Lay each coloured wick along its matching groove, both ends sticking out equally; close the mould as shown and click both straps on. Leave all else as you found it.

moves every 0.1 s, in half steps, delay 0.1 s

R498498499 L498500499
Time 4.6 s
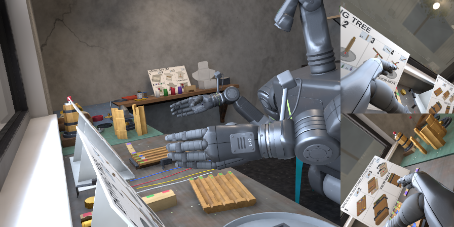C510 R506554566430506429430513570096t515488623i521606624m504606625r487607622l472604602e609603562 L508543402448519583585512551096t515512623i521394624m504394625r487393622l472396602e604498335

B499498500
B498491501
B495482501
B493473502
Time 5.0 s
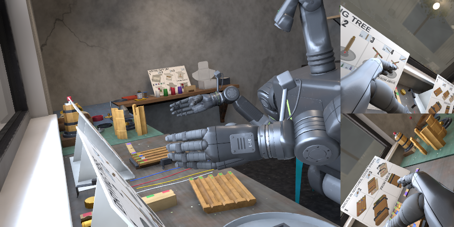C510 R506553567430506429430513570096t515488623i521606624m504606625r487607622l472604602e609603563 L508543403448518583585512551096t515512623i521394624m504394625r487393622l472396602e604498336

B491465503
B489457504
B487450504
L500498503 B486445504
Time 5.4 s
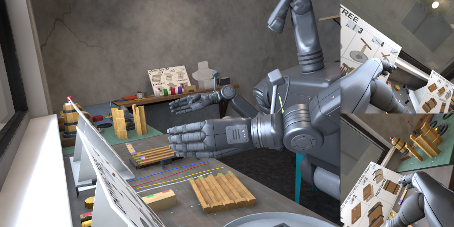C510 R505553587431506428429513569096t515488623i521606624m504606625r487607622l472604602e608603584 L509543423447519583585512552096t515512623i521394624m504394625r487393622l472396602e606497357

B484441504
R500500500 B483436505
B483435505
B483434505
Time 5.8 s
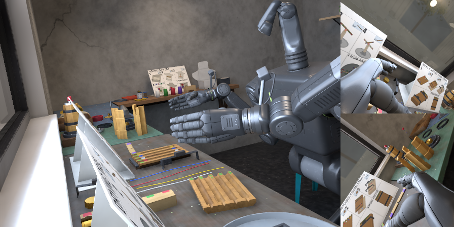C510 R504553610432506427428513568096t515488623i521606624m504606625r487607622l472604602e607603604 L510543446446519582584512553096t515512623i521394624m504394625r487393622l472396602e608498378

B483434505
B484435505
B484438505
B485443504
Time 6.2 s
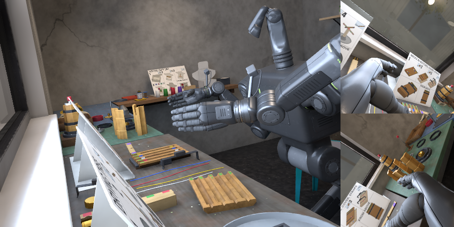C510 R502554641433506426427513567096t515488623i521606624m504606625r487607622l472604602e605603640 L511543478444519581583512554096t515512623i521394624m504394625r487393622l472396602e609498414

B486448504
B488455503
B490461503
B492470502
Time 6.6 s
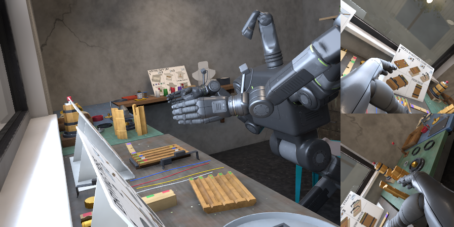C510 R500554661434506425426513566096t515488623i521606624m504606625r487607622l472604602e603603661 L511543498444519580583512555096t515512623i521394624m504394625r487393622l472396602e610498435

B494478502
B496487501
hold
hold
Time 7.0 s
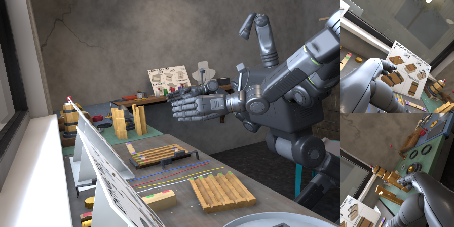C510 R500554667434506425426513566096t515488623i521606624m504606625r487607622l472604602e603603668 L511543504443519580582512555096t515512623i521394624m504394625r487393622l472396602e611498441

hold
hold
hold
hold
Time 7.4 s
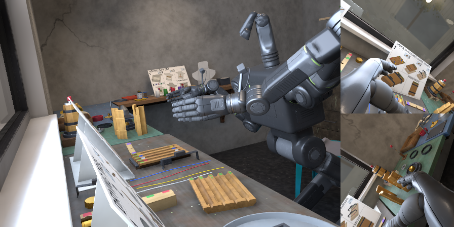C510 R500553666434506425426513566096t515488623i521606624m504606625r487607622l472604602e603603668 L511543503443519580582512555096t515512623i521394624m504394625r487393622l472396602e611498441

hold
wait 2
Li499500500m500510500r500504501
Li497500500m500534493r500524499l501512505
Li495500500m501554471r501557481l505543504
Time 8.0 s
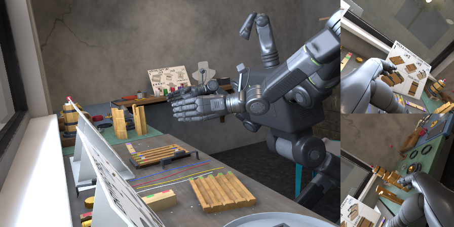C510 R500553666434506425426513566096t515488623i521606624m504606625r487607622l472604602e603603668 L511543503443519580582512555096t515512623i520394624m504401625r487397622l472396603e611498441

Li495500500m502547457r502558455l507562480
Lm501524463r503535451l505548456
Lr501510470l502519459
Lm501502493r501501490l500501478
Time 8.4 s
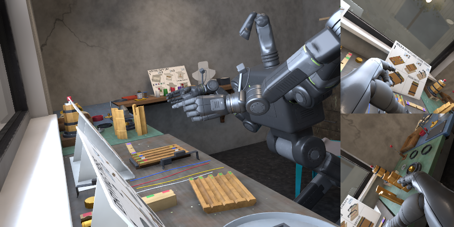C510 R500553666434506425426513566096t515488623i521606624m504606625r487607622l472604602e603603668 L511543503443519580582512555072t515512623i515395624m506456581r490460575l479463574e611498441

Lm501501495l500498494
Lr500499496l501499496
Lm500500498
hold
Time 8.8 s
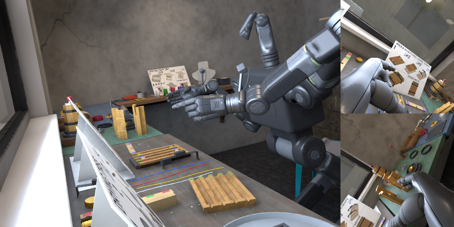C510 R500553666434506425426513566096t515488623i521606624m504606625r487607622l472604602e603603668 L511543503443519580582512555071t515512623i515395624m507457575r490460568l479461560e611498441

Lr500500499
hold
Ri499500500m500490500r500497501
Ri497500500m500466493r500476499l501488505
Ri495500500m501446471r501442481l505457504
Ri495500500m502453457r502442455l507438480
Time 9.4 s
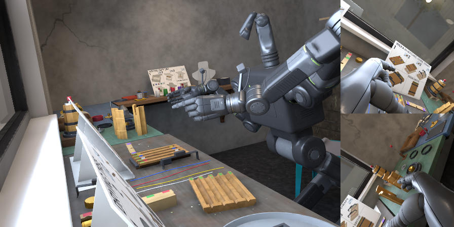C510 R500553666434506425426513566095t515488623i520606624m504591624r487598623l472601604e603603668 L511543503443519580582512555071t515512623i515395624m506457574r490460567l479461559e611498441

Rm501476463r503465451l505452456
Rl502481459
Rm501498493l500499478
Rm501499495r500500495l501501492
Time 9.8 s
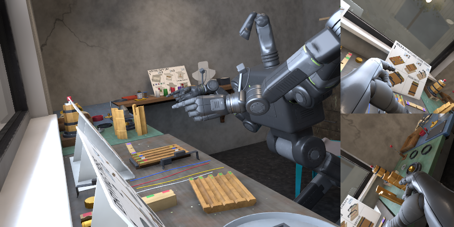C510 R500553666434506425426513566072t515488623i515605624m506544579r490540572l478537568e603603668 L511543503443519580582512555071t515512623i515395624m506457574r490460567l479461559e611498441

Rm500500496r500501496
Rm500500498
hold
hold
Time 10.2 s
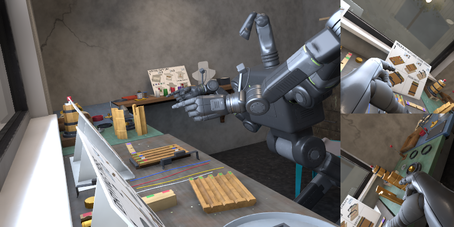C510 R500553666434506425426513566072t515488623i515605624m506544574r490540567l479538560e603603668 L511543503443519580582512555071t515512623i515395624m506457574r490460567l479461559e611498441

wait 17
L498498493503498500500
L496496482510494497500
L496492468518488493500
L495488452525482489500
L495486439535476486500
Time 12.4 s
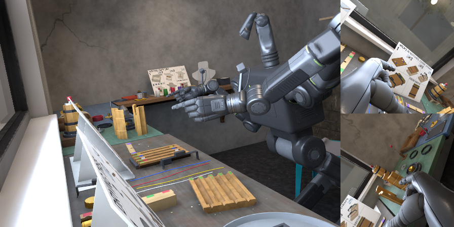C510 R500554666434506425426513566072t515488623i515605624m506544574r490540567l479538560e603603668 L510542500440515579580506560071t515512623i515395624m506457574r490460567l479461559e613498441

L497484426545470486500
L500484416555466486500
L505486408567464487500
L511490404575464488500
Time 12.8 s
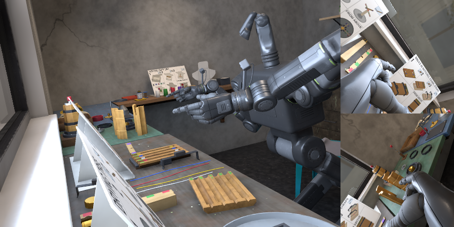C510 R500553666434506425426513566072t515488623i515605624m506544574r490540567l479538560e603603668 L509539484426498567565476572071t515512623i515395624m506457574r490460567l479461559e621500440

L515494405584462490500
L520500408593462491500
L522508415602464495500e549538494
L524514426610466498500e547550490
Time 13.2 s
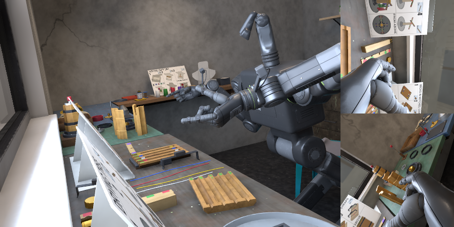C510 R500553666434506425426513566072t515488623i515605624m506544574r490540567l479538560e603603668 L513536460409471528540424551071t515512623i515395624m506457574r490460567l479461559e636507439

L522522439613468501500e540552489
L519526454616472503500e534554490
L514530471621474504500e525558489
L507532488622476505500e515560486
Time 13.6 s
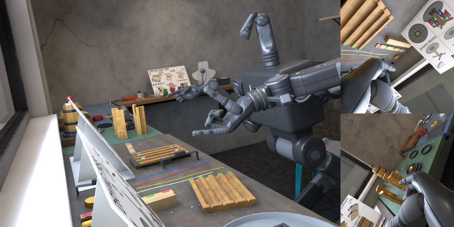C510 R500553666434506425426513566072t515488623i515605624m506544574r490540567l479538560e603603668 L517540447407465484536407493071t515512623i515395624m506457574r490460567l479461559e642516437

L499536502618478504500e505564484
L491536516615482502500e495562484
L488530531609486500500e486556485
L484524543602490495500e479552485
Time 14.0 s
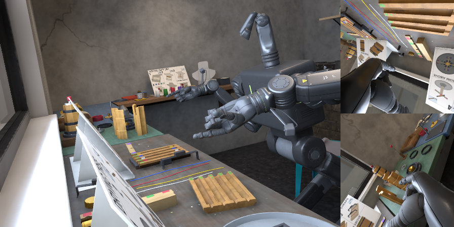C510 R500553666434506425426513566072t515488623i515605624m506544574r490540567l479538560e603603668 L517550446414500449545452425071t515512623i515395624m506457574r490460567l479461559e642532433

L482518551594494494500e473546486
L481512553583498491500
L484504553573500491500
L486502549563502492500
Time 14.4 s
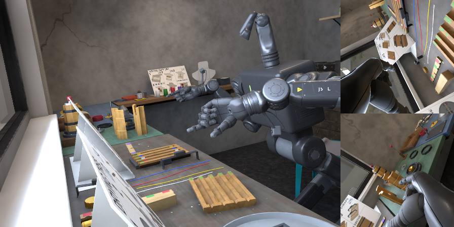C510 R500553666434506425426513566072t515488623i515605624m506544574r490540567l479538560e603603668 L515554456417534456547501412071t515512623i515395624m506457574r490460567l479461559e638539431

L488498543549502491500
L491496536539502491500
L494496525528502493500
L495496516517502497500
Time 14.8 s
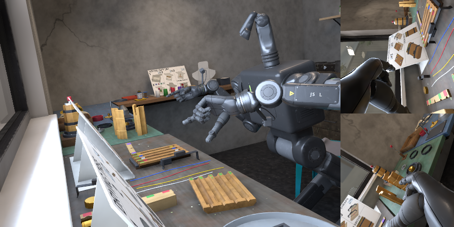C510 R500553666434506425426513566072t515488623i515605624m506544574r490540567l479538560e603603668 L513555467420554474547531418071t515512623i515395624m506457574r490460567l479461559e633542429

hold
hold
hold
hold
hold
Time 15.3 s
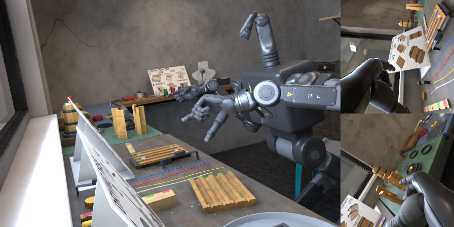C510 R500553666434506425426513566072t515488623i515605624m506544574r490540567l479538560e603603668 L512555469420557479547537420071t515512623i515395624m506457574r490460567l479461559e632543429

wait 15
L498500499501500498500
hold
hold
hold
hold
hold
hold
hold
R495498494502498501500
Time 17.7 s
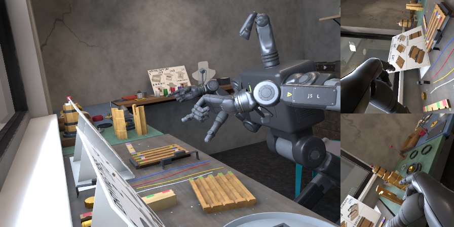C510 R500553666434506425426513566072t515488623i515605624m506544574r490540567l479538560e603603668 L512555469421558480547537420071t515512623i515395624m506457574r490460567l479461559e632543429

R486496482503492502500
R474492464506484505500
R466486445511476505500e454496519
R459482428514470508500e437494521
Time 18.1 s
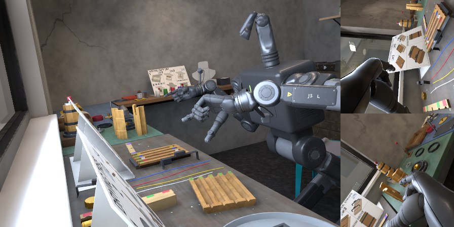C510 R496552659443508418419507558072t515488623i515605624m506544574r490540567l479538560e597603670 L512555469421558479547537420071t515512623i515395624m506457574r490460567l479461559e632543429

R456478414519466511500e430488525
R457474399522460514500e420480528
R462472389528456516500e413470531
R469474383533454516500e409458533
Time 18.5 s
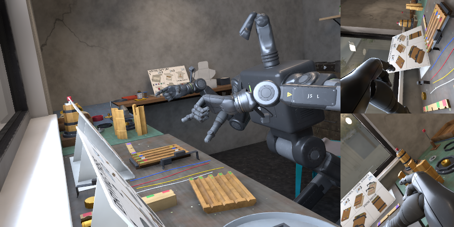C510 R488548641464516408407494536072t515488623i515605624m506544574r490540567l479538560e585601675 L512555469421558479547537420071t515512623i515395624m506457574r490460567l479461559e632543429

R478478385537456517500e410448531 L500500500
R485482388540456519500e413438531
R493490398542456521500e420430528
R498498412545460520500e430420528
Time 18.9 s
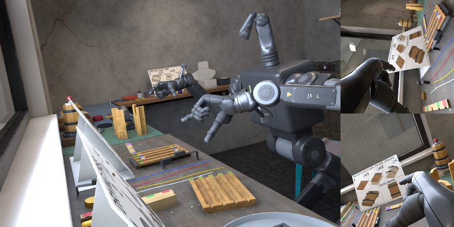C510 R485545617491539408403476499072t515488623i515605624m506544574r490540567l479538560e566590682 L512555469421558479547537420071t515512623i515395624m506457574r490460567l479461559e632543429

R499504430546466519500e441412526
R502510450544470517500e455410524
R502516467543474516500e467412521
R501518486538480513500e481422516
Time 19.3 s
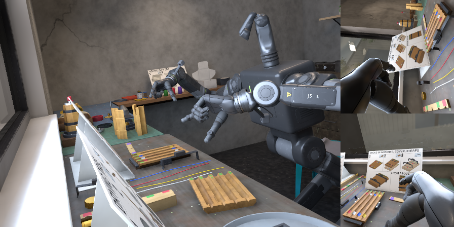C510 R485548603506567426411470466072t515488623i515605624m506544574r490540567l479538560e553571688 L512555469421558479548537420071t515512623i515395624m506457574r490460567l479461559e632543429

R498516499536484511500
R499516509531488508500
R497514515525490506500
R497510518521494505500e506454509
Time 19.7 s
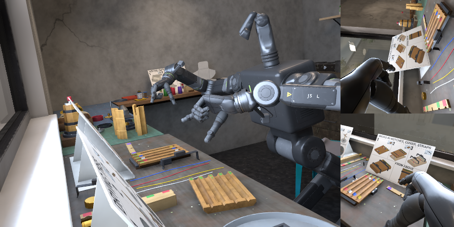C510 R485552604508584447418475449072t515488623i515605624m506544574r490540567l479538560e551555691 L512555469421558479547537420071t515512623i515395624m506457574r490460567l479461559e632543429

R498506516516496505500e510458507
R499504512510498503500e506474505
Re502490501
hold
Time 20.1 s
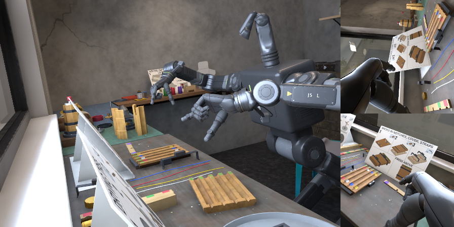C510 R484555608507590456420479444072t515488623i515605624m506544574r490540567l479538560e552546692 L512555469421558480548537420071t515512623i515395624m506457574r490460567l479461559e632543429

R500494500
hold
hold
R500498500502500501500
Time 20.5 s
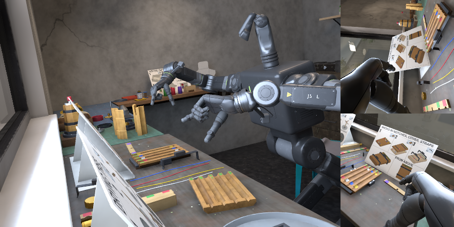C510 R484554608507589456420479444072t515488623i515605624m506544574r490540567l479538560e552547692 L512555469421558479547537420071t515512623i515395624m506457574r490460567l479461559e632544429

hold
hold
hold
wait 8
R496502495501498496500t500501500i500496501 L499500502500500497500t500499500i500504501
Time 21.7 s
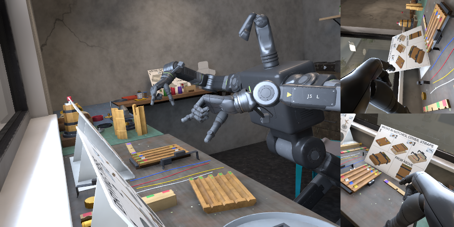C510 R484554608507590456420479444072t515488623i515605624m506544574r490540567l479538560e552546692 L512555469421558480547537420071t515512623i515395624m506457574r490460567l479461559e632544429

R490504483503496492500t500506502i500488502 L496502505501502496500t500494502i500512502
R484504474505494494500t500511501i500483501 L492502507502502494500t500489501i500517497
R475512460508492489500t500515501i500487501 L489504509501502488500t500486500i500514494
R465520440513490482500i500489500 L487506515501504481500t500489497i500511487
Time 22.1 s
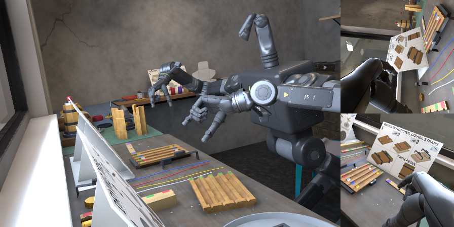C510 R481556604513590459421484441055t515497625i515590625m506544574r490540567l479538560e543556687 L511556470423561481548535420054t515503625i515411623m506457574r490460567l479461559e630545429

R470522419516490482500t500510500i500495500 L481510519502506477500t500491493i501511486
R488520405514496488500t500504500i500496500 L479510522502506474500t500489486i501510490
R507516401511504495500t500504500i500498500 L478508524503504472500t501490486i502510496
R526514403509510501500t500503500 L480508527503504472500t501489489i502509499
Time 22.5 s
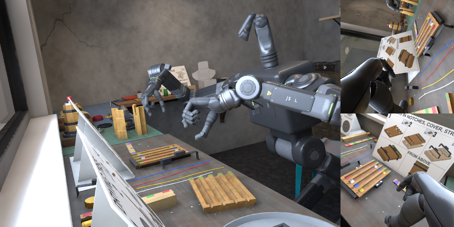C510 R477561584525592470422500437040t515508625i515582626m506544574r490540567l479538560e520564666 L506559475437576485551526418029t516486611i516427608m506457574r490460567l479461559e612553428

R535512404508512506500t500503500 L480510527503506472500t501490495i502512500
R536512403507512508500t500503500 L478512526503506472500t501490498i500505500
R533514403506512505500t500503500i500495500r500500499 L477512525503506472500t501491500i500505500
R535514404506514505500t500512499i501486498m500500497r500500497l500501498e466488428 L477512525503506472500t501493500
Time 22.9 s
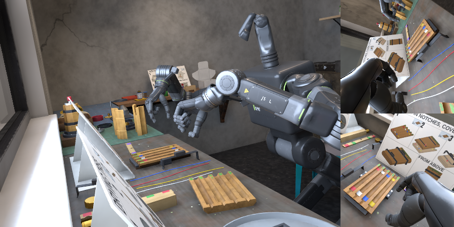C510 R484565563519594473417501444035t515512625i515580626m506544574r490540566l479538560e511565652 L502563481453588489552517416012t517474606i518436608m506457574r490460567l479461559e596556430

R535512404506514505500t500502500i500498500m500500499r500500499l500501500e467484424 L477512525503506472500t500494500i500501500
R537512405507512508500t500498500i500506500m500500501r500500501e468488412 L478514526503506472500t499498498i501507497m500500499r500500498l500500499
R535516404508512506500l500500501 L481532523502504474500t500502500i500501500m500499500r500500499l500500501
R533512403506512505500 L484548518501504481500t500499500i500501500l500500501
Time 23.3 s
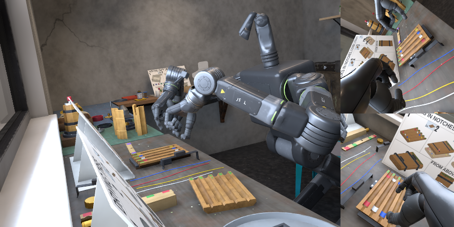C510 R490568545514596477413501451032t515514625i515579625m506543574r490540566l479539560e506562639 L498566485470595492551509414005t517469606i518441607m506457574r490460566l479461559e585555434

R534512409506512505500t500499500 L493558512501502488500t501491497i501507497m500500498r500499499l500500499
R533510418506512505500 L499554504t500498500i500499500m500501500r500500501l500501500
R524508436504508505500 L503542502t500501501m500500501r500500501
R515504459502506504500 L502528501i499495502l500500501
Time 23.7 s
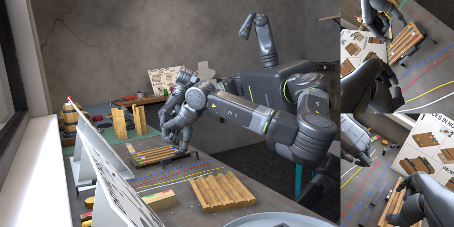C510 R496571526509598481409501459035t515513625i515581625m506544574r490540566l479539560e502560617 L497578487477597493550506414001t518465605i519442606m506457573r490460566l479461559e581559436

R510502480 L500514503t500501501
hold
hold
R500498503
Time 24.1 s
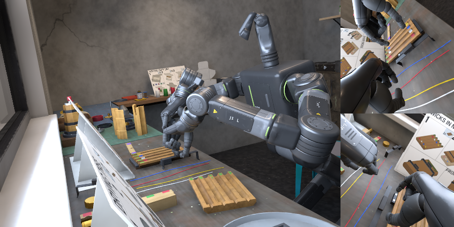C510 R497571521508598481408500461035t515513625i515581625m506544575r490540566l479539560e502560610 L497581487477597493550506414004t518467607i518439608m506456575r490460566l479461560e582561436

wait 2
L502498504
R502496504 L502496504
hold
R502496504
hold
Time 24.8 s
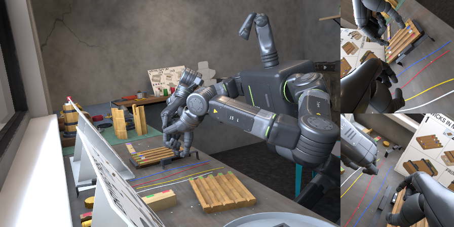C510 R497571521508598481408500461035t515513625i515581625m506544575r490540566l479539560e502560610 L497581487477597493550506414004t518467607i518439608m506456575r490460566l479461560e582561436

hold
R501514496
R501530488
R503542482500498500500
R502544484e505520496
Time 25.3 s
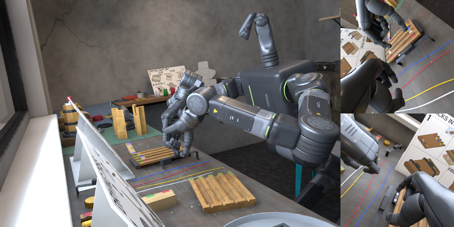C510 R497576520508598481408500461035t515513625i515581625m506544574r490540566l479539560e503563609 L497581487477597493550506414004t518467607i518439608m506456575r490460566l479461560e582561436

R503538490e504518501
R501528498498500499500e504516505 L502496504
R502524501
R502520504
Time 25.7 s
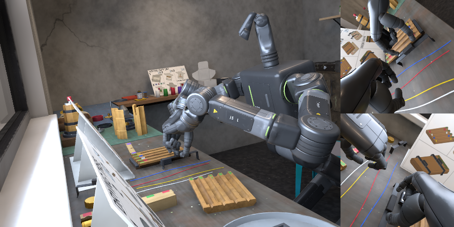C510 R497583517508598481408500460035t515513625i515581625m506544575r490540566l479539560e503565609 L497581487477597493550506414004t518467607i518439608m506456575r490460566l479461560e582561436

R502510501
hold
hold
hold
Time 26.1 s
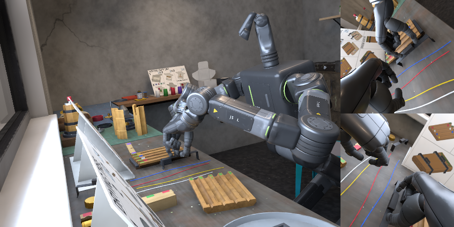C510 R497586517509598481408500460035t515512625i515581625m506544575r490540566l479539560e504567610 L497581488476597493550506414004t518467607i518439608m506456575r490460566l479461560e582561436

Rt500505500i500495500
hold
Rt500505500i500495500
Rt500505500i500496500
Ri500496500
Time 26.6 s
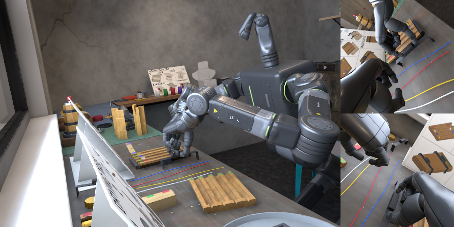C510 R497586517509598481408500460029t515515625i515576625m506544575r490540566l479539560e504567610 L497581487477597493550506414004t518467607i518439608m506456575r490460566l479461560e582561436

Rt500505500i500496500
Rt500505500i500496500
Rt500505500i500501500
Rt500506500
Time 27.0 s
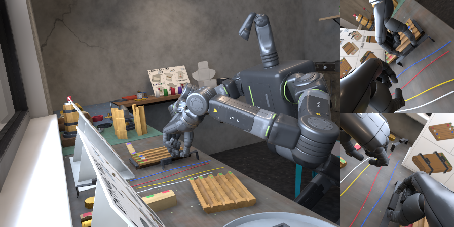C510 R497586517509598481408500460024t515519625i515573625m506544574r490540566l479539560e504567610 L497581487477597493550506414004t518467607i518439608m506456575r490460566l479461560e582561436

Rt500506499i500501500
Rt500502499i500499500
Rt501517496i502482496m500500498r500500498l500500499
Rt503533488i505466488m500500497r500500497l500500497
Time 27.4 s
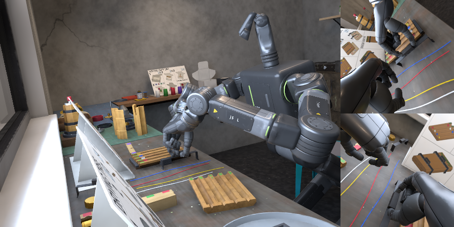C510 R497586517509598481408500460021t515523624i515573625m506544574r490540566l479539559e504567610 L497581487477597493550506414004t518467607i518439608m506456575r490460566l479461560e582561436

Rt505544480i507457480m500500497r500500497l501500497
Rt504540483i503460483m500500497r500500497
Rt505532488i500467487m500500497r500500497l501501498
Rt505524493i502474492m500500497r500500497l500500498
